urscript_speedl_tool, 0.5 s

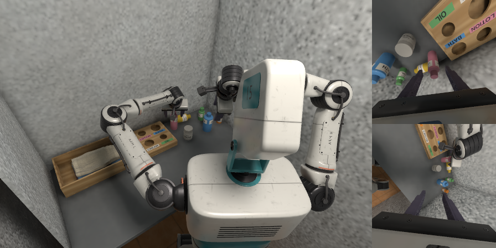R 149 531 689, 0 87 50, -1 -50 87, 57. L -37 747 924, -5 85 52, -100 0 -9, 74. Base. Camera 1666, 3 66 75, 100 -4 0

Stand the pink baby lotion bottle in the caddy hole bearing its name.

speedl(in_tool([0.000, 0.000, 0.000, 0.00, 0.00, 0.00]), a=5) # right
rq_move(142) # right
speedl(in_tool([0.007, -0.001, 0.048, 0.00, 0.00, 0.00]), a=5) # left
rq_move(107) # left
set_base([0.000, 0.000, 0.000])
